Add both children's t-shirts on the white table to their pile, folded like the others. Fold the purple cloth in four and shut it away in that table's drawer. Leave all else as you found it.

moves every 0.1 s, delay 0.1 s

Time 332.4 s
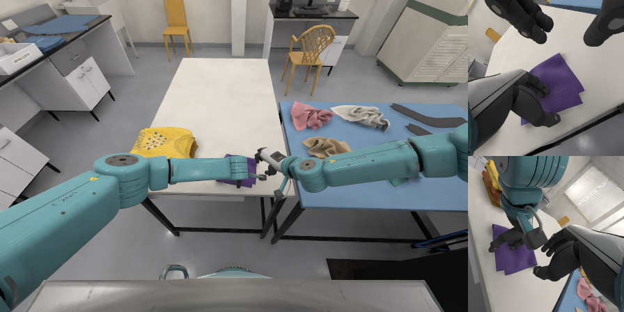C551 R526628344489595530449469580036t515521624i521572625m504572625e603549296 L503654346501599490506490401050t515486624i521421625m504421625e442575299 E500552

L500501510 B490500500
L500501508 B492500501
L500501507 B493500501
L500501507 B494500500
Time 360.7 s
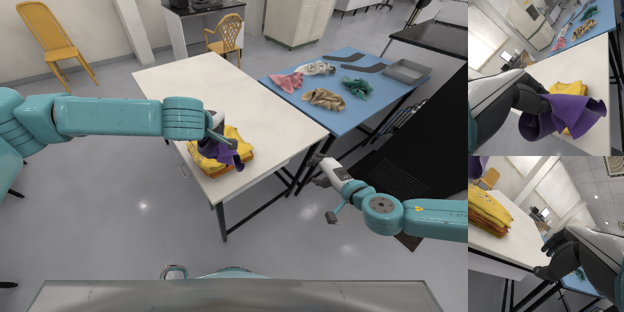C551 R565618331489586549482450585036t515521624i521572625m504572625e632549262 L488590342502599514482514403000t514460625i521448626m503451626e411542303 E500552

B494552471
B494548473
B495544476
B495539478
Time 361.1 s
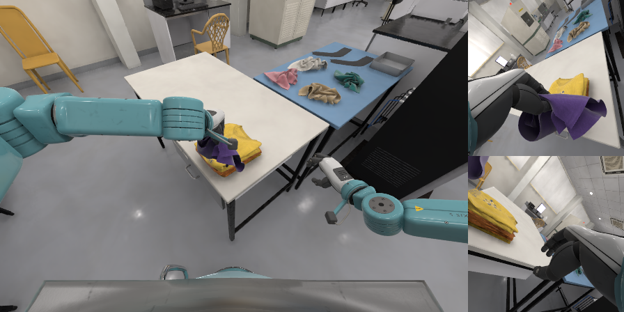C551 R565618331489586549482450585036t515521624i521572625m504572625e632549262 L488590342502599514482514403000t514460625i521448626m503451626e410542303 E500552

B496534481
B496528484
B497523487
B498518490
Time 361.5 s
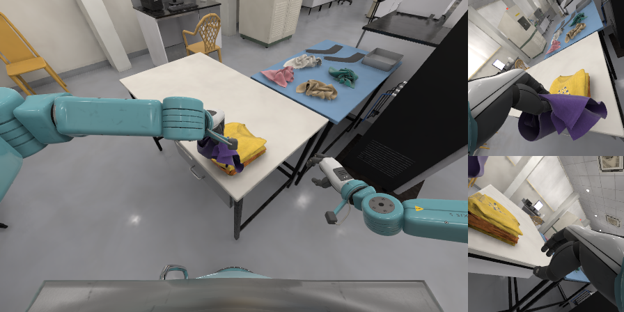C551 R565618331489586549482450585036t515521624i521572625m504572625e630549260 L488590342502599514482514403000t514460625i521448626m503451626e409542303 E500552

B498513493
B499507496
hold
B499504498
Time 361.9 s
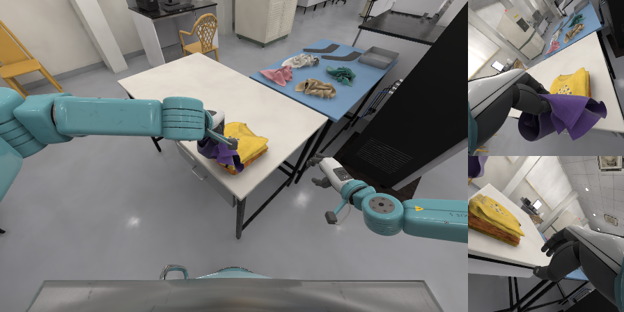C551 R565618331489586549482450585036t515521624i521572625m504572625e630549260 L488590342503599514482514403000t514460625i521448626m503451626e409542303 E500552

B498510494
B498517490
B497523487
B496528484
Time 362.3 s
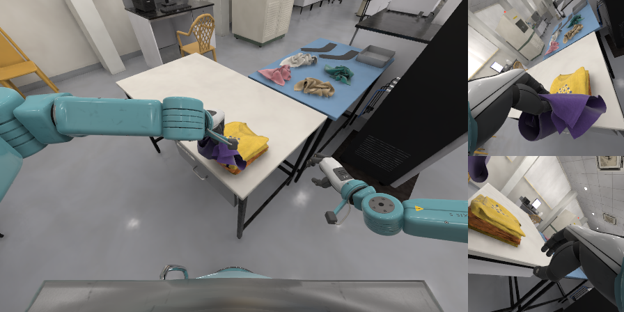C551 R565618331489586549482450585036t515521624i521572625m504572625e630549261 L488590342502599514482514403000t514460625i521448626m503451626e409542303 E500552

B496533481
B495539478
B495544475
B494548472
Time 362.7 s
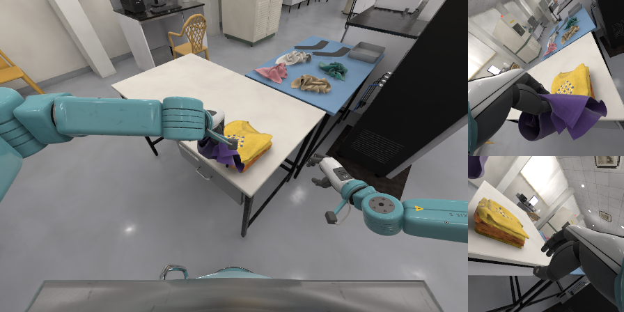C551 R565618331489586549482450585036t515521624i521572625m504572625e631549262 L487590342502599514482514403000t514460625i521448626m503451626e410542303 E500552

B494552470
B494555467
B494559465
B493563464
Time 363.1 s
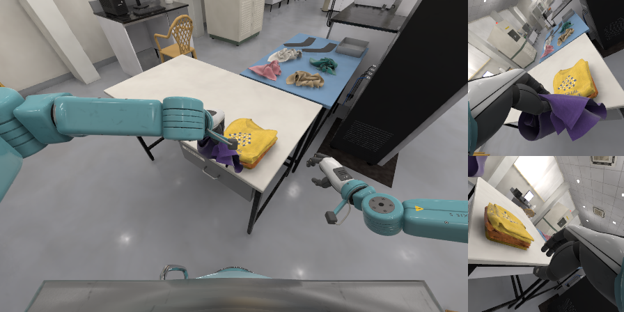C551 R565618331489586549482450585036t515521624i521572625m504572625e632549262 L487590342502599514482514403000t514460625i521448626m503451626e410542303 E500552

B492566463
B492567461
B493569459
B493571458
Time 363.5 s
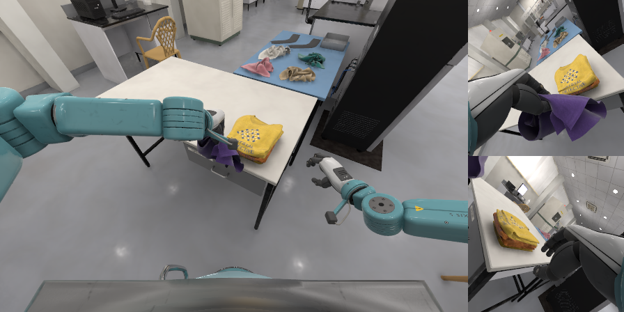C551 R565618331489586549482450584036t515521624i521572625m504572625e633549263 L488590342502599514482514403000t514460625i521449626m503451626e411542303 E500552

B492572458
B492572458
B492572458
B493572459
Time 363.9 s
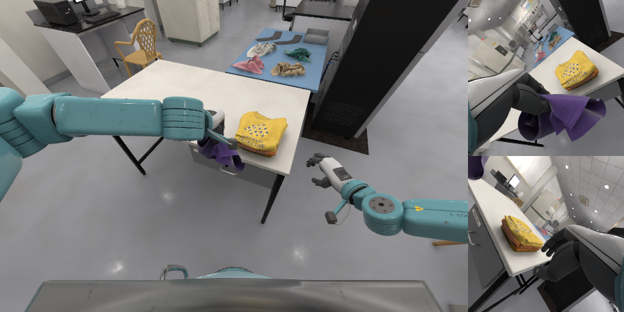C551 R565618331489586549482450584036t515521624i521572625m504572625e629549260 L488590342502599514482514403000t514460625i521449626m503451626e408542304 E500552

B493571459
B493570460
B492568461
B492565462
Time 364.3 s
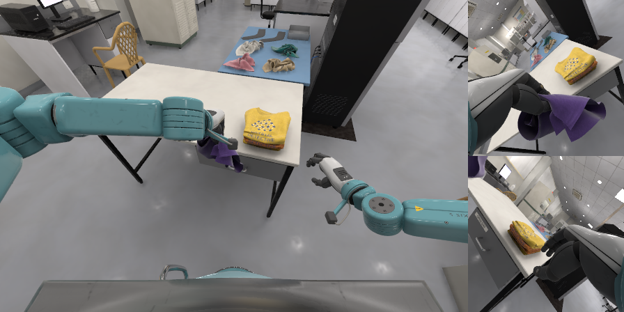C551 R565618331489586549482450585036t515521624i521572625m504572625e633549263 L488590342502599514482514403000t514460625i521449626m503451626e411542303 E500552

B493562463
B494559465
B494555468
B494552470
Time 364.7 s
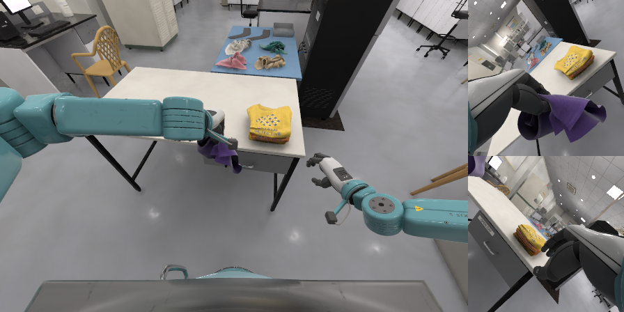C551 R565618331489586549482450585036t515521624i521572625m504572625e630549260 L488590342502599514482514403000t514460625i521449626m503451626e409542303 E500552

B494548473
B494543475
B495537478
B496532481
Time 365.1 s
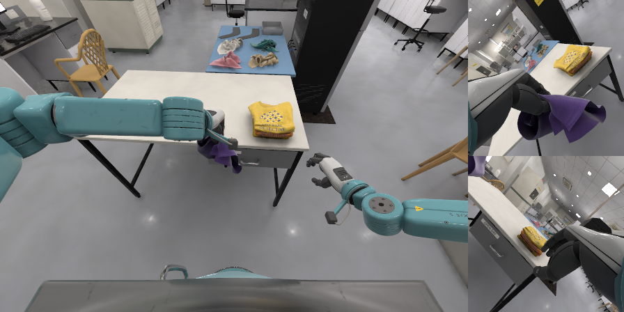C551 R565618331489586549482450585036t515521624i521572625m504572625e632549261 L488590342502599514482514403000t514460625i521449626m503451626e410542303 E500552

B497527484
B497522487
B498516491
B498511494
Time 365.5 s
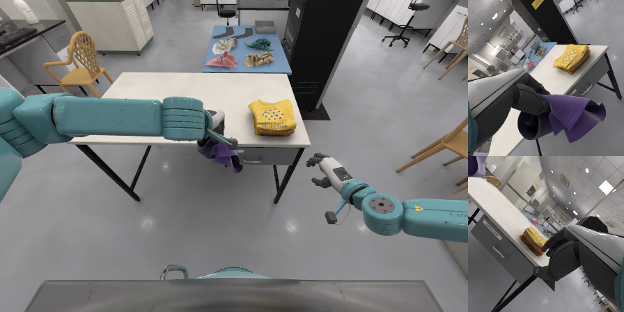C551 R565618331489586549482450585036t515521624i521572625m504572625e631549261 L488590342503599514482514403000t513460625i521449626m503451626e409542303 E500552

hold
hold
hold
hold
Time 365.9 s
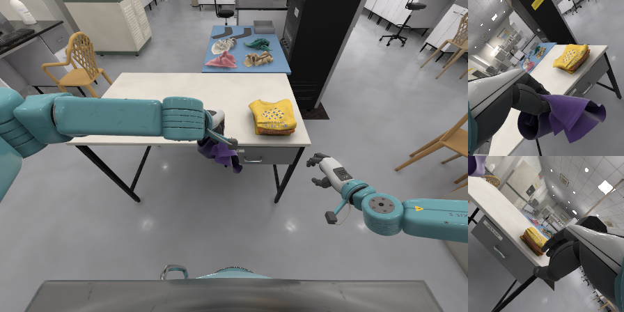C551 R565618331489586549482450585036t515521624i521572625m504572625e629549260 L488590342502599514482514403000t513460625i521449626m503451626e408542303 E500552

hold
hold
hold
hold
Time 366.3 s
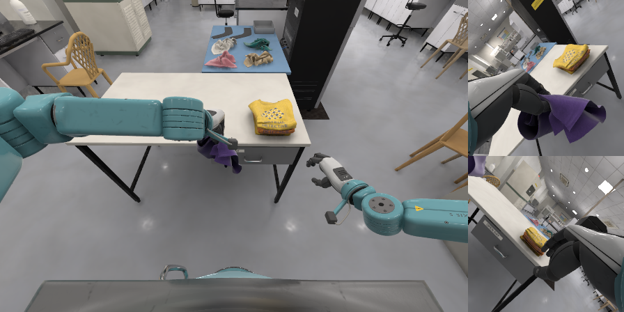C551 R565618331489586549482450585036t515521624i521572625m504572625e630549260 L488590342502599514482514403000t513460625i521449626m503451626e408542303 E500552

hold
hold
hold
hold
hold
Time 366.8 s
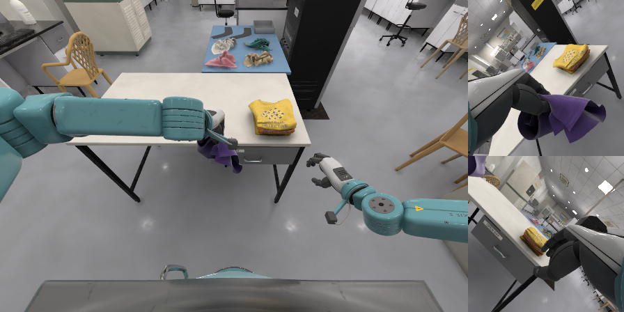C551 R565618331489586549482450585036t515521624i521572625m504572625e629549260 L488590342502599514482514403000t513460625i521449626m503451626e408542303 E500552

hold
R500502500e500504498 L500502500e500507500
R500507500e501513493 L500507500e500523499
R500514500e502523490 L500514500e500538498
R500520500e502529490 L500520501e501546498
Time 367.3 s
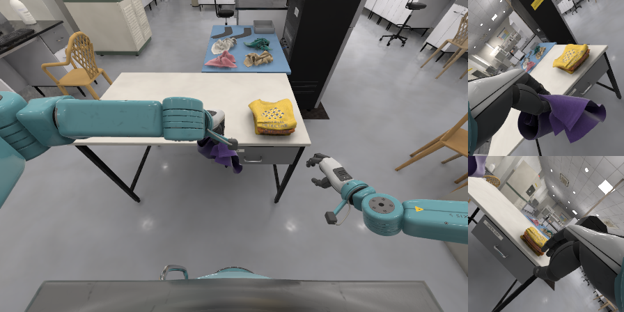C551 R565618330489586549482450585036t515521624i521572625m504572625e630550259 L488591342502599514482514403000t513460625i521449626m503451626e408545303 E500552

R500526500e501532492 L500526501e502549498
R500526500500500500500e501531494 L500526500e502546499
R500524500e501529496 L500524500500500500500e503542500
R500522500e501526496 L500522500e503539501
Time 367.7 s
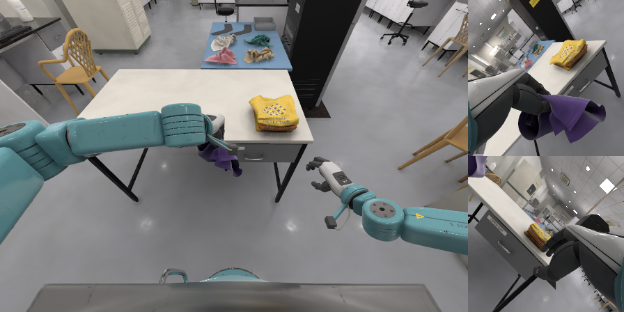C551 R565620328489587549482450585036t515521624i521572625m504572625e630554253 L488592339502599513482514403000t513460625i521449626m503451626e409557300 E500552

R500521500e501525497 L500522500e503537501
R500522500e501525497 L500522500e503537501
R500522500e501525498 L500522500e504537501
R500522500e501525498 L500522500e504537501
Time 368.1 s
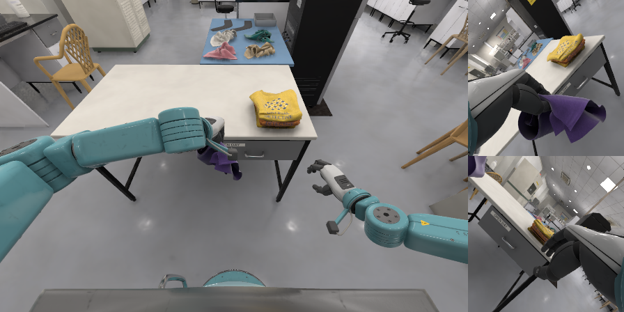C551 R565620325489587549482450585036t515521624i521572625m504572625e630556249 L487592336502599513482514403000t513460625i521449626m503451626e410563297 E500552

R500521500e501524498 L500521500e505537501
R500522500e501525497 L500522500e506539500
R500521500e501525497 L500521500e507540499
R500518500e501523497 L500518499e508539500
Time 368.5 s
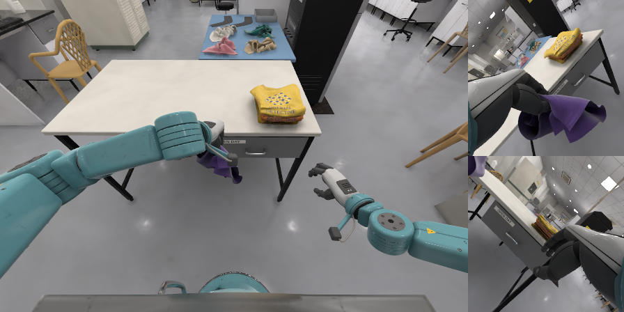C551 R565620322489587549482450585036t515521624i521572625m504572625e631557245 L488592333503599513482514403000t513460625i521449626m503451626e412570294 E500552

R500511500e502518497 L501511499e510534501
Re501511496 Le509523499
L500500500
hold
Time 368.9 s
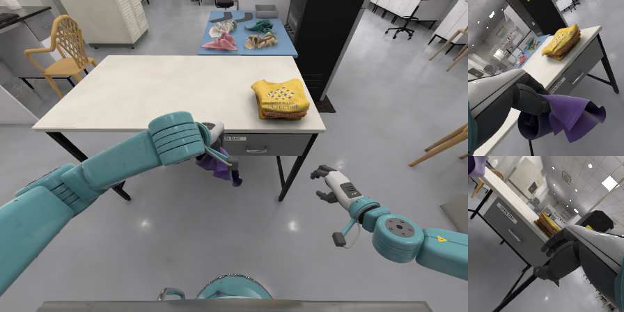C551 R565617318489587549482450585036t515521624i521572625m504572625e631557240 L488589330503599513482514403000t513460625i521449626m503451626e416576290 E500552

hold
hold
hold
hold
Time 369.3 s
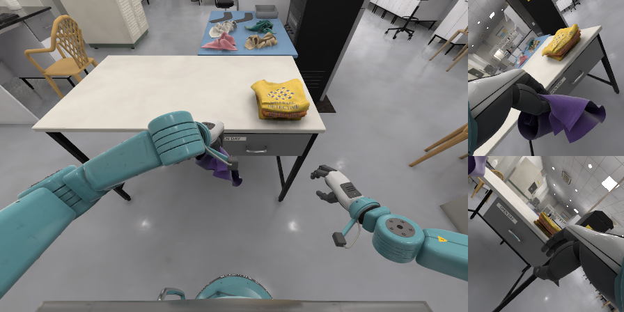C551 R565617318489587549482450585036t515521624i521572625m504572625e631557240 L488590330502599513482514403000t513460625i521449626m503451626e416576290 E500552

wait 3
R493499506503501500500 L496500502
R486497513505502501500t500505500i500498500m500499500 L491499505501500500500
R477494520508503501500t500501500i500499500 L486498509
R472493525511504501500 L482498511502500500500
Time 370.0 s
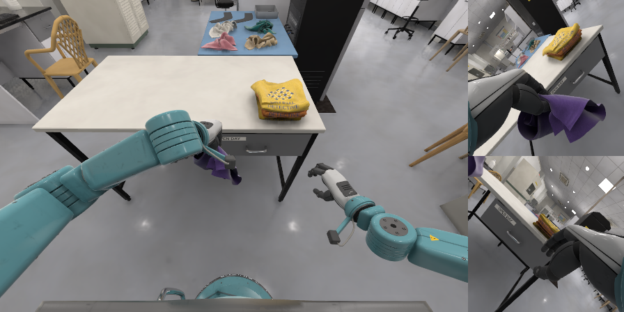C551 R562617321490585552483447583035t515522624i521572625m504572625e630561241 L486589331502599514482514403000t513460625i521449626m503451626e414576290 E500552

R469493528512505501500 L480498513
R468493529512505501500 L480498513502500499500
R468492528512505501500 L480498512
R468493528512505501500 L480497512502500500500
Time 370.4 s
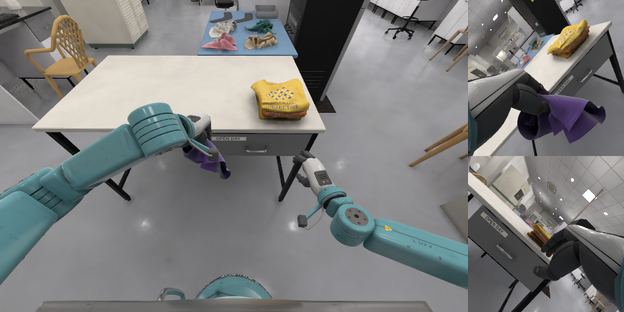C551 R550613333492575566489434574033t515523624i521571625m504571625e619579247 L478588336503599516482517403000t513460625i521449626m503451626e407575287 E500552

R468493528512505501500e461530520 L480497512502500500500
R468493528512505501500e460525521 L480498512
R468492529512505501500e459521521 L480498512501500499500
R469493528512504502500e459518520 L480497512502499499500
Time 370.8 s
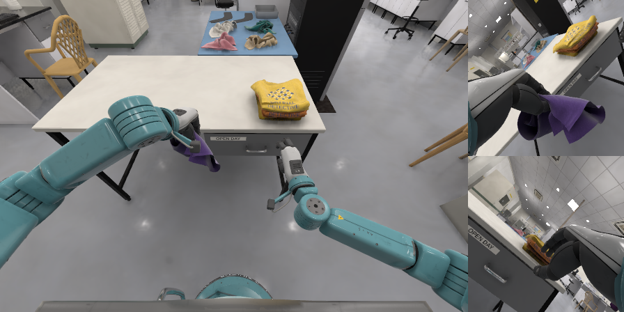C551 R536610345497563578495422562034t515523624i521571625m504571625e602592255 L470587341503598518482519403000t513460625i521449626m503451626e400573284 E500552

R474495522510503501500e465512516 L484498510
R481496516507502501500e474507512 L489498508501500500500
R490497508 L494499504
R497499503501501500500
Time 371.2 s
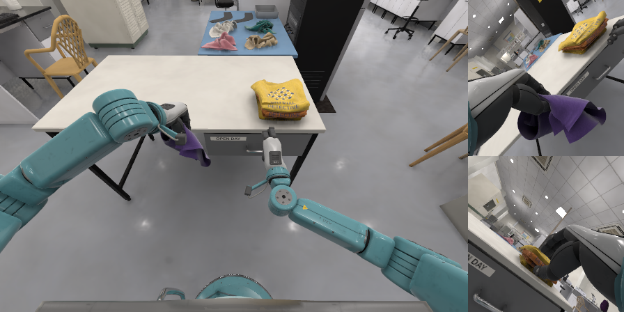C551 R526607355500551586500414551034t515523624i521571625m504571625e588598262 L463586345504598520483521404000t513460625i521449626m503451626e395571282 E500552

hold
hold
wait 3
R501501500 L501500500
hold
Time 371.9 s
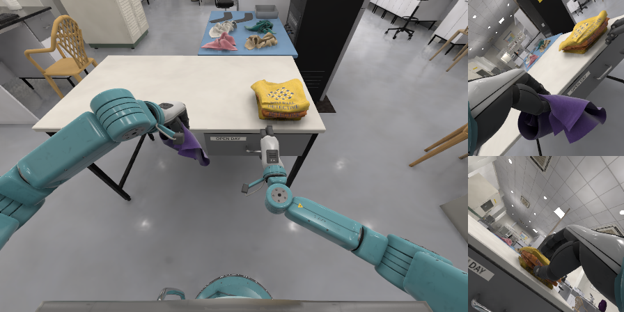C551 R525606356501550587500413550034t515523624i521571625m504571625e586598263 L462586346504598520483521404000t513460625i521449626m503451626e395571281 E500552

R501501500 L501500500
hold
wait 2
R500501500
R500503500e497508494 L500499500
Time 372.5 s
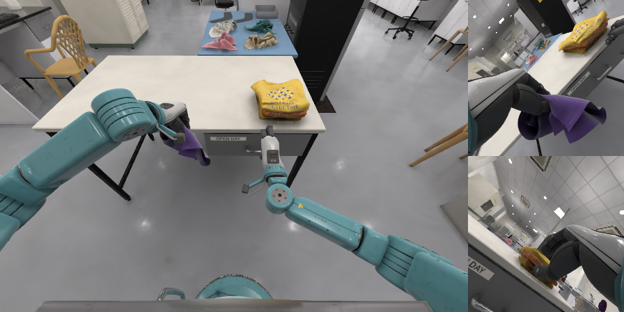C551 R525607356501550587500413550034t515523624i521571625m504571625e587598263 L463586346504598520483521404000t513460625i521449626m503451626e395571281 E500552

R500507500e493515489
R499510500e492519488 Le500506506
R499511500e493521489 L500499500e500507507
R500514500e493523489 Le501509509
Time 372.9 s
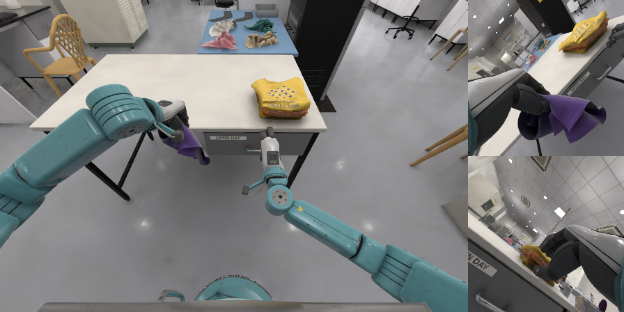C551 R525607355501550587500413550034t515523624i521571625m504571625e584600258 L463583344504598520483521404000t513460625i521449626m503451626e395569282 E500552

R500517500e493525490 Le501511511
R500519500e493527491 L500499500e501512513
R500520500e493528491 Le502512515
R500521500e493528492 Le503513515
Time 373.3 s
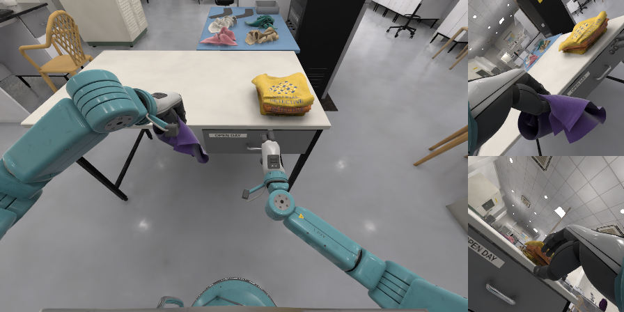C551 R525607352501550586500414550034t515523624i521571625m504571625e581603250 L463576341504598521483521404000t513460625i521449626m503451626e395566283 E500552

R500522500e493527492 Le503513516
R500522500e492527492 Le503512516
R500522500e492527492 Le504512516
R500521500e492526493 Le504512517
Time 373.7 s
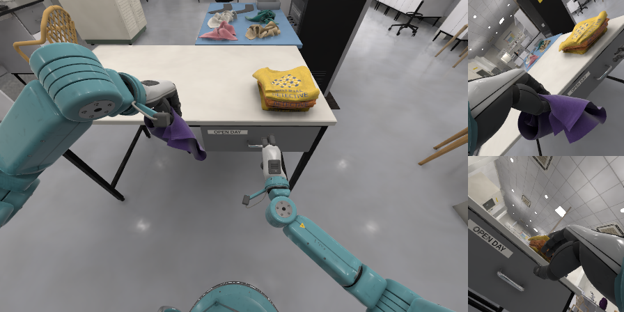C551 R525607347501550587500413550034t515523624i521571625m504571625e578605243 L463566337504598520483521404000t513460625i521449626m503451626e397563284 E500552

R500519500e493526493 Le505511517
R500517500e493524493 L500500500e504510516
R500516500e492521493 Le504509514
R500513500e493517494 Le504507512
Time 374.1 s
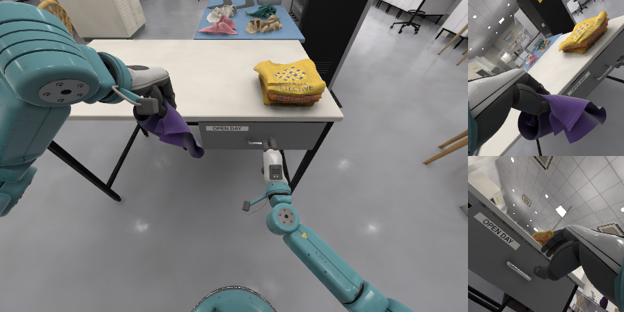C551 R525606342501550587500413550034t515523624i521571625m504571625e575607235 L463557332504598521483521404000t513460625i521449626m503451626e398558287 E500552

R500511500e493514494 L500500500e503506510
R500508500e492511494 L500501500e502505507
R500505500e492507494 Le501503504
Re493503494
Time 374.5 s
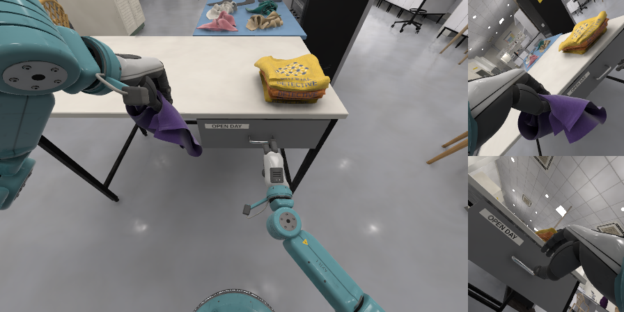C551 R525605340501550587500413550034t515523624i521571625m504571625e572608230 L463553329504598521482521404000t513460625i521449626m503451626e400556288 E500552

L500501500
hold
hold
hold
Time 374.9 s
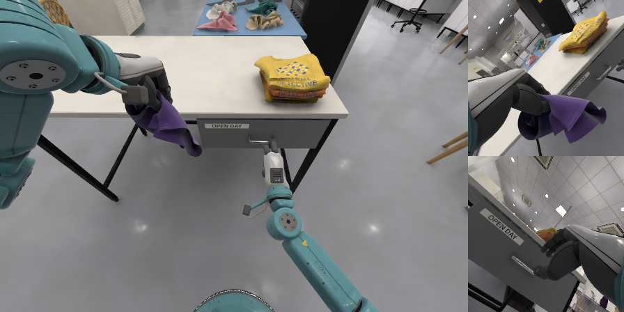C551 R525605340501550587500413550034t515523624i521571625m504571625e570609228 L463553329504598520483521404000t513460625i521449626m503451626e400556289 E500552

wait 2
R499503506e505500509
R499506512e508499518
R499509520e503498522
R499511526e498498524
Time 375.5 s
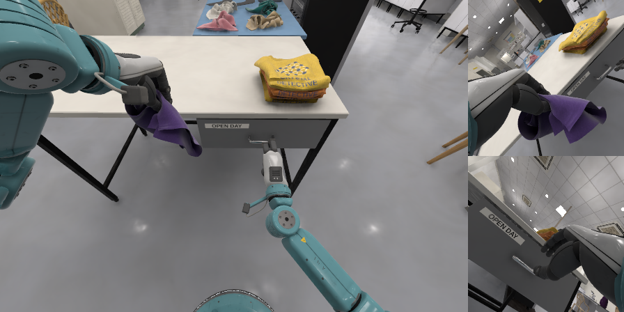C551 R525606342501550587500413550034t515523624i521571625m504571625e572608232 L463553329504598520483521404000t513460625i521449626m503451626e400556289 E500552

R498512529e500496530
R498513528e502495530
R499510523
R499508516
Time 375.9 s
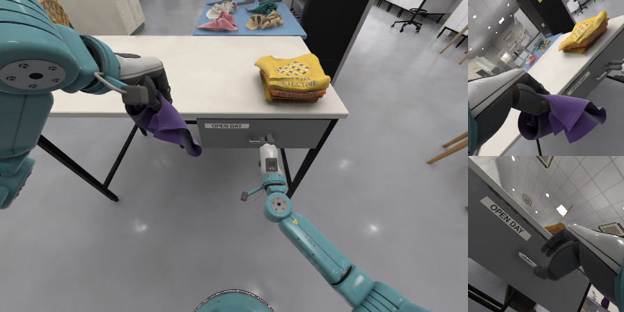C551 R524612355501550587500413550034t515523624i521571625m504571625e571606246 L463553329504598520483521404000t513460625i521449626m503451626e400556289 E500552

R499504508
R500501503
hold
hold
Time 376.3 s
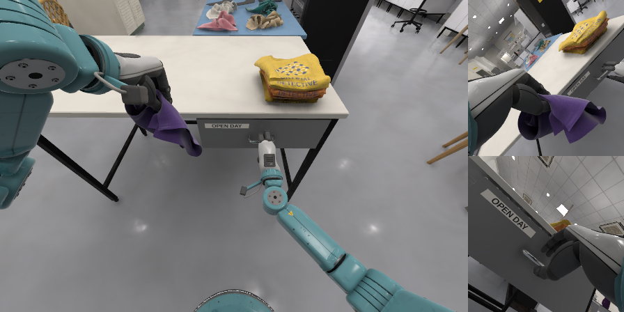C551 R524613358501550587500413550034t515523624i521571625m504571625e570606248 L463552329504598521483521404000t513460625i521449626m503451626e400556289 E500552

hold
R500501501
R500502502
R500503504
R500503505
R500503505
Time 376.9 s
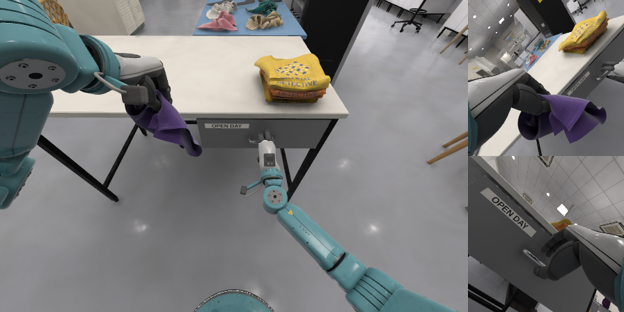C551 R524614359501550587500413550034t515523624i521571625m504571625e570606248 L463553329504598520483521404000t513460625i521449626m503451626e400556289 E500552

R500503505
R500503505
R500503505
R500503505
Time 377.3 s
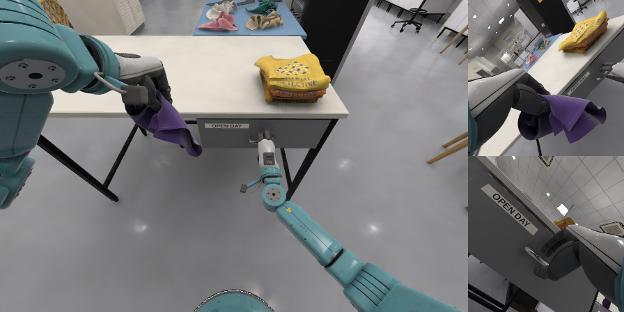C551 R524615361501550587500413550034t515523624i521571625m504571625e569605250 L463553329504598520483521404000t513460625i521449626m503451626e400556289 E500552

R500503505
R500503505
hold
hold
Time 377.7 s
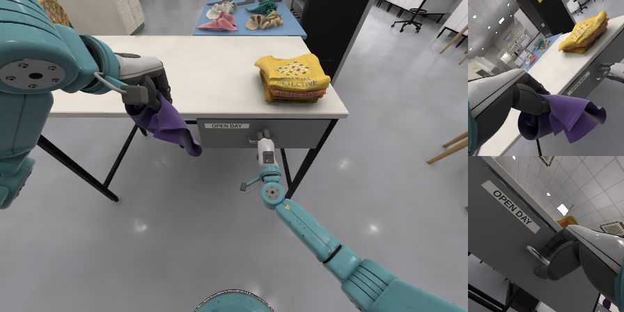C551 R524616363501550587500413550034t515523624i521571625m504571625e569605252 L463553329504598520483521404000t513460625i521449626m503451626e400556289 E500552

hold
R500500500t500503500i500497500m500496500
Rt500504500i500496500m500495500
Ri500496500m500495500
Rt500504500i500496500m500495500
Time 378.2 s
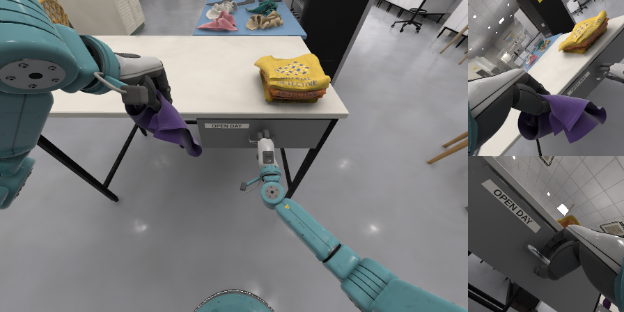C551 R524616363501550587500413550029t515525624i521569625m504568625e569605252 L463553329504598520483521404000t513460625i521449626m503451626e400556289 E500552

Rt500503500i500496500m500495500
Rt500503500i500496500m500495500
Rt500503500i500496500m500495500
Rt500504500i500496500m500495500
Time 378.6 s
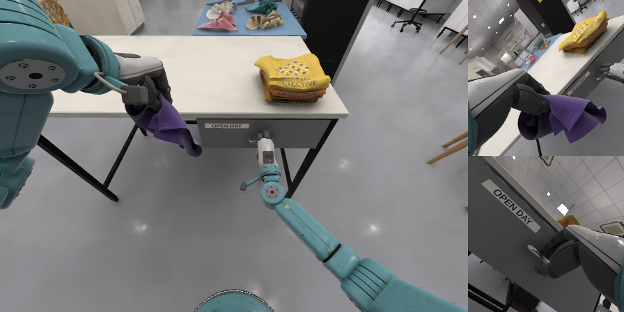C551 R524616363501550587500413550020t515528624i521564625m504562625e569605252 L463553329504598520483521404000t513460625i521449626m503451626e400556289 E500552

Rt500504500i500495500m500495500
Rt500504500i500495500m500495500
Rt500504500i500495500m500495500
Rt500504500i500495500m500500499
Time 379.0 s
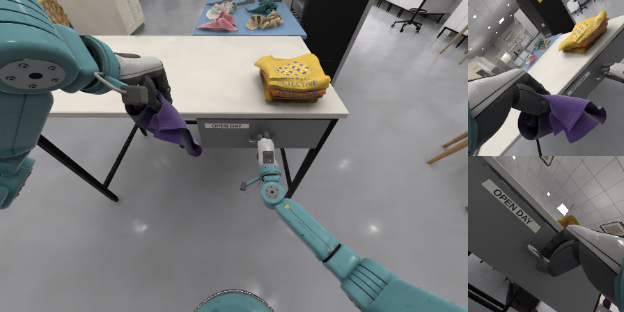C551 R524616363501550587500413550010t515533624i521559625m504557626e569605252 L463553329504598520483521404000t513460625i521449626m503451626e400556289 E500552

Rt500504500i500495500m500501499
Rt500504500i500499500
Rt500504500
Rt500508497i499492497m500497499
